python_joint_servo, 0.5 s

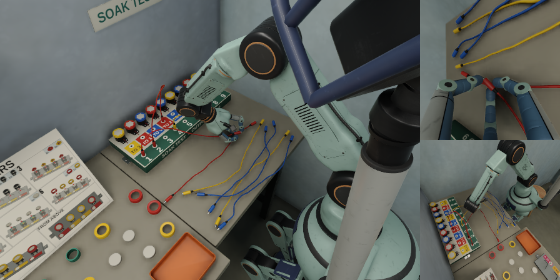R joints -5 30 103 -33 68 -27, 376 -86 22, -37 -52 -77, 46 61 -64, 17, tips 0 -23 145, 11 8 146, -11 8 146. Torso joints 169. Base. Camera -1 489 781, 43 -49 -76, -77 -64 -3
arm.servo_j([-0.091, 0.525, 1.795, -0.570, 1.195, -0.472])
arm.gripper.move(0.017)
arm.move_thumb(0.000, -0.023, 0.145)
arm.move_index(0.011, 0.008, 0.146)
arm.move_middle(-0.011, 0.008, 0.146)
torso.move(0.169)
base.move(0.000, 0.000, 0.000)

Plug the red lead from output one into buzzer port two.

arm.servo_j([-0.157, 0.690, 1.646, -0.657, 1.465, -0.398])
arm.gripper.move(0.002)
arm.move_index(0.007, 0.005, 0.145)
arm.move_middle(-0.007, 0.007, 0.146)
